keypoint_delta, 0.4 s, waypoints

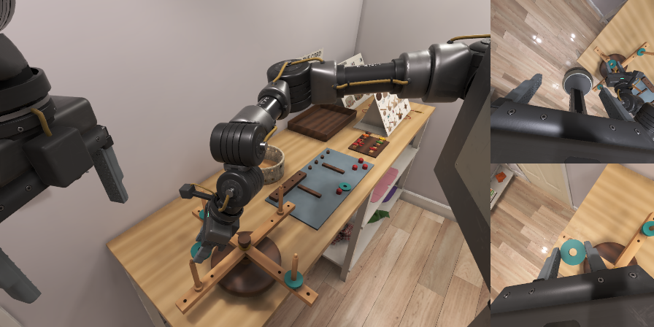R -129 504 387, -50 87 -2, -5 0 100, 45. L -178 200 178, 0 100 0, 28 0 96, 110. Camera 1552, -3 58 82, 100 5 0

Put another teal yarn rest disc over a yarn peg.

R474523494499500509500500490 L499500500501501501500501501
